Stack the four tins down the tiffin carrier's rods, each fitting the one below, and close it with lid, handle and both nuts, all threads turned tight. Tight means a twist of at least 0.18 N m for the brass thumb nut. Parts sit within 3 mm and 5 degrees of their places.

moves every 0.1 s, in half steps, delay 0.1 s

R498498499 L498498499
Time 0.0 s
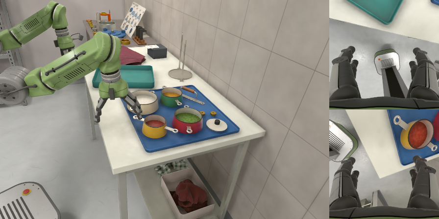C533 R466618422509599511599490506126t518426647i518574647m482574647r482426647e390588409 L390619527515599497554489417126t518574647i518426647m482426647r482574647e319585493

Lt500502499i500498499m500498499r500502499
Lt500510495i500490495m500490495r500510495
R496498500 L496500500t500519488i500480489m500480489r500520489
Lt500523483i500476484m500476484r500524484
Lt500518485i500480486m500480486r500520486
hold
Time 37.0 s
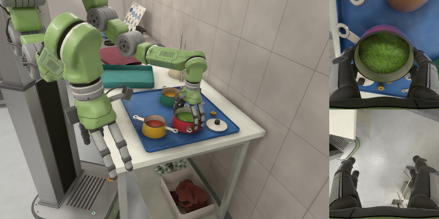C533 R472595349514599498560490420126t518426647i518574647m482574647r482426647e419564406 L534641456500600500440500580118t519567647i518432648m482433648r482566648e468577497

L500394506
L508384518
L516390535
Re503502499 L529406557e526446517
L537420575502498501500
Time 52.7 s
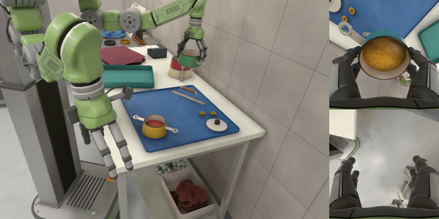C533 R472595349514599498560490420126t518426647i518574647m482574647r482426647e419565406 L539595525499600500416500554101t519560648i518442648m482443648r482559648e466557526

L542436582501510498500
L532444593501510498500
L517456602501510498500
Re503502499 L502468608501510498500e511456548
L485480612501512498500e501472550
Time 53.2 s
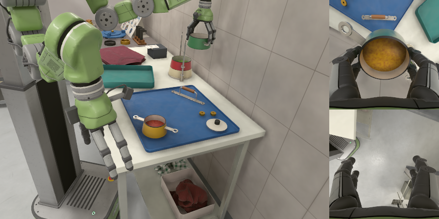C533 R472595349514599498560490420126t518426647i518574647m482574647r482426647e419565406 L550579550500600500422500562101t519560648i518442648m482443648r482559648e477540539

Re503504499 L472488612501512498500e493484549
L464496611500510500500
L459496606500510500500
L454498604502510501500
L451502599503510499500e483510543
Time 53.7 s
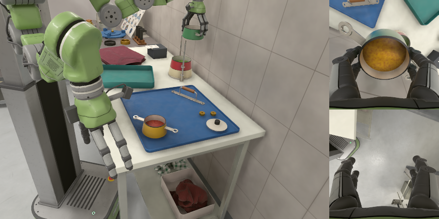C533 R472595350514599498559490420126t518426647i518574647m482574647r482426647e419565406 L543578576500600499428501569101t519560648i518442648m482443648r482559648e474537549

Re502494501 L457516580503508499500e486526535
L467534556500506500500e487530523
L482542529e489526511
L490544509
L496526499502500501500
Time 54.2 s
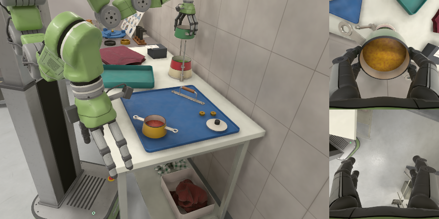C533 R472595350514599498559490420126t518426647i518574647m482574647r482426647e419565406 L534584595500600499432501574101t519560648i518442648m482443648r482559648e470543557

hold
Lt499471500i501544497m501545496r501455497
Li501544497m501545496r501455497
Li501543497m501545496r501455497
Li501543497m501545496r501455497
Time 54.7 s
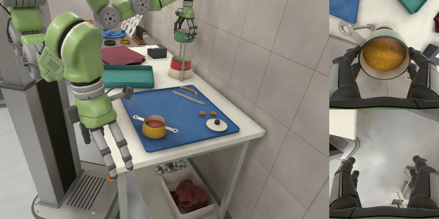C533 R472595350514599498560490420126t518426647i518574647m482574647r482426647e419565406 L534588595500600500433500574101t519560648i518442648m482443648r482559648e470545557

Li501543497m501545496r501455497
Li501543497m501545496r501455497
Li501543497m501545496r501455497
Li501543497m501545496r501455497
L497494497i501543497m501545496r501455497
L495494496i501543497m501545496r501455497
Li501543497m501545496r501455497
